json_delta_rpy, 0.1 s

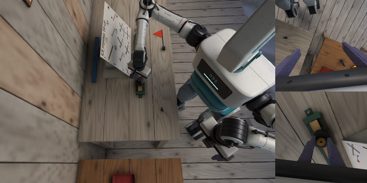R 375 -292 66, 0 0 -100, 43 -91 0, 34. L 360 200 321, 0 0 -100, 0 100 0, 128. Base. Camera 610 148 1074, -17 -35 -92, -86 51 -4

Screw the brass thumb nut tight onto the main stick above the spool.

{"right": {"rotation": {"roll": 0.2, "pitch": 0.1, "yaw": 11.3}}}
